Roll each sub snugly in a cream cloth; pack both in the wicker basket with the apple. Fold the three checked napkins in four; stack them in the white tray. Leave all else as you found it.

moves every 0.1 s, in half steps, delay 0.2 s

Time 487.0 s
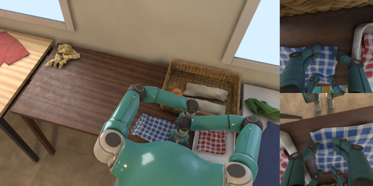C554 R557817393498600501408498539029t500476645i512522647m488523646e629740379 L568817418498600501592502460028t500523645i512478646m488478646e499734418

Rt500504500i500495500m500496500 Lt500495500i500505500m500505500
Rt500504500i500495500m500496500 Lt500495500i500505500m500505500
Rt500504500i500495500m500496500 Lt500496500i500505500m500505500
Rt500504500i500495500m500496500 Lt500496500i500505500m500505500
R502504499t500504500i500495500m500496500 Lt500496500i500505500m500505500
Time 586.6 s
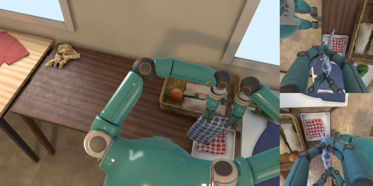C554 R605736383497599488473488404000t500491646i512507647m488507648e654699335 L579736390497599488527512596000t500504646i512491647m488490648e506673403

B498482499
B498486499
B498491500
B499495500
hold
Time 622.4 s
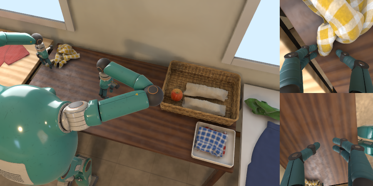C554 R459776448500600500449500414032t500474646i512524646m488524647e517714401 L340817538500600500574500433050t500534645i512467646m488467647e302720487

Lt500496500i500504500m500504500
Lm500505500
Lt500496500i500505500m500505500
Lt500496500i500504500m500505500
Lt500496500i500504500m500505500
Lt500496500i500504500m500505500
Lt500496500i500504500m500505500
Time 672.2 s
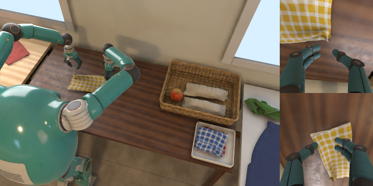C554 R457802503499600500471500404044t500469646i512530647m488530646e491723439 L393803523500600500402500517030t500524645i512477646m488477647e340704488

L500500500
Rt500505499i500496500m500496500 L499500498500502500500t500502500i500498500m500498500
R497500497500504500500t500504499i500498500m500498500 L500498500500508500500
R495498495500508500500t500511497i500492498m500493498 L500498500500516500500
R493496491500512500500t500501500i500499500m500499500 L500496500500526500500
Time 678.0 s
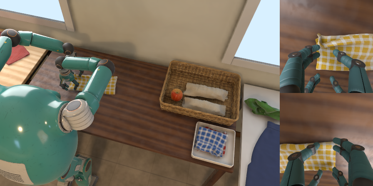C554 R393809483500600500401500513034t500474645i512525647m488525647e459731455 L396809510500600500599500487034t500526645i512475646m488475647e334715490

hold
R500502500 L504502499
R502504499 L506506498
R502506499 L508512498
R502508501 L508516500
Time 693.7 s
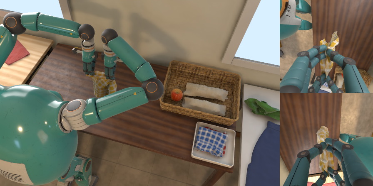C554 R467734445497599488474488404000t500492646i512505647m488506647e515697397 L440734452497599488526512596000t500508646i512493646m488495647e369667460

E500427
E500408
E500410
E500435
hold
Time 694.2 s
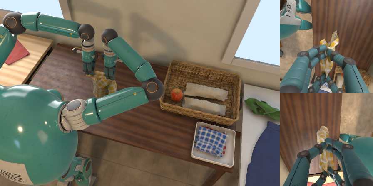C554 R467734445497599488474488404000t500492646i512505647m488506647e515697397 L440734452497599488526512596000t500508646i512493646m488495647e369667460

hold
hold
hold
hold
hold
R491494513503500499500 L491494513503500499500
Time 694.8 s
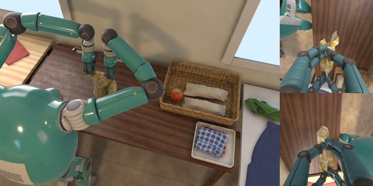C554 R467734445497599488474488404000t500492646i512505647m488506647e515697397 L440734452497599488526512596000t500508646i512493646m488495647e369667460

R479488527505500498500 L480488528505500498500e480484503
R465482545507500499500e481486547 L467480544508500498500
R457476554510500499500e474474552 L457476554508500498500
R454472559511500497500e469474558 L454474559511500497500
R453476561511500497500e467476557 L453476561511500497500
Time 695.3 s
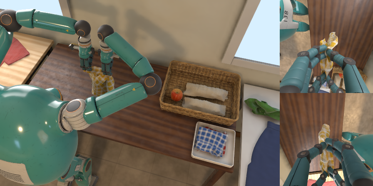C554 R462731452497600492474492404000t500492646i512505647m488506647e513696404 L436731459498600493526508596000t500508646i512493646m488495647e364664461

R455476562511500497500e463468551 L456474560511500497500
R456476560511500497500 L456476560510500499500
R456476560513500498500 L456474560513500498500
R456478560515500497500 L455476562513500498500
R455478562515500497500 L455476562515500497500
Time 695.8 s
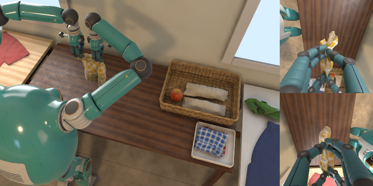C554 R450724469501600502474502404000t500492646i512505647m488506647e503689419 L423724476501600502526498596000t500508646i512493646m488495647e351660464

R455478562514500496500 L456478560515500497500
R455478562514500496500 L456478560514500496500
R457478563516500495500e453482536 L457480563514500496500
R457480563516500495500e453482532 L457480563515500497500
R459482560515500497500e452484531 L459480560515500497500
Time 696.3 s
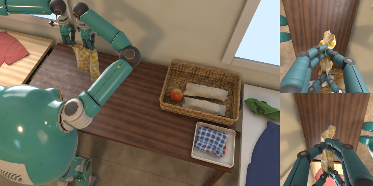C554 R438718486504599514474515405000t500492646i512505647m488506647e491686432 L411718493504599515526484595000t500508646i512493646m488495647e338657466

R466484550513500498500 L466484550511500497500
R477488535510500499500 L476490537507500499500
R488496518 L490496519504500500500
L499496506
hold
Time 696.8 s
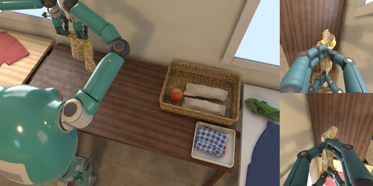C554 R429714499507597525474525407000t500492646i512505647m488506647e480682439 L402714506506597525525475593000t500508646i512493646m488495647e329657467

hold
R500500500
Rt500507497i500495498m500496498
Rt500498499i500504499m500504499
Rt500486500i500515500m500515500
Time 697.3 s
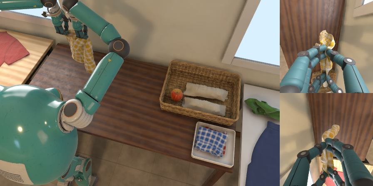C554 R429714499506597525474526407000t500492646i512505647m488506647e479682440 L402714506506597525526474593000t500508646i512493646m488495647e328657467

Rt500481500i500521500m500519500
Rt500483500m500517500
Ri500511500
Rm500504500
hold
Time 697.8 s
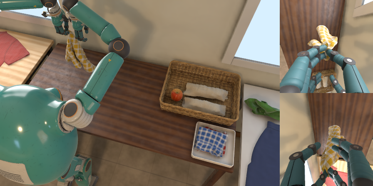C554 R429714499506597525474526407031t500475646i512523647m488523647e479682440 L402714506506597525526474593000t500508646i512493646m488495647e328657467

hold
hold
hold
hold
hold
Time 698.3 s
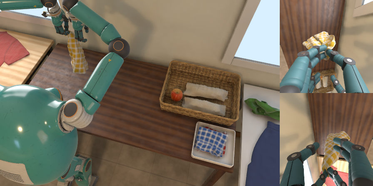C554 R429714499506597525474526407036t500473645i512526647m488526647e479682440 L402714506506597525526474593000t500508646i512493646m488495647e328657467

hold
E509501
E533503
E567506
E600510
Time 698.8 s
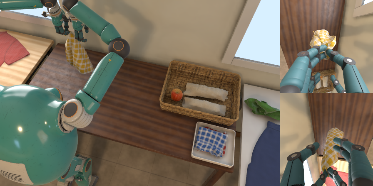C554 R429714499506597525474526407036t500473645i512526647m488526647e479682440 L402714506506597525526474593000t500508646i512493646m488495647e328657467

E623512
E632513
E626512
E604510
E569507
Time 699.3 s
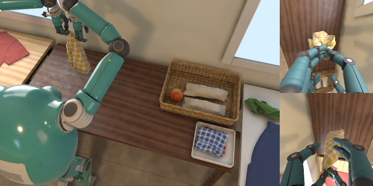C554 R429714499506597525474526407036t500473645i512526647m488526647e479682440 L402714506506597525526474593000t500508646i512493646m488495647e328657467

hold
hold
hold
hold
hold
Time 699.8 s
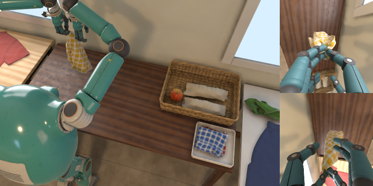C554 R429714499506597525474526407036t500473645i512526647m488526647e479682440 L402714506506597525526474593000t500508646i512493646m488495647e328657467

hold
hold
hold
hold
hold
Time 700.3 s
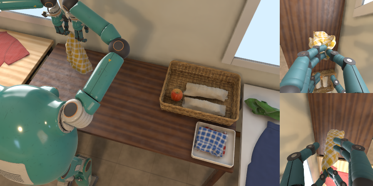C554 R429714499506597525474526407036t500473645i512526647m488526647e479682440 L402714506506597525526474593000t500508646i512493646m488495647e328657467

hold
hold
hold
hold
hold
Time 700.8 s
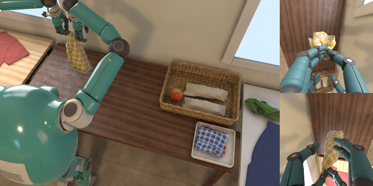C554 R429714499506597525474526407036t500473645i512526647m488526647e479682440 L402714506506597525526474593000t500508646i512493646m488495647e328657467

hold
hold
hold
hold
hold
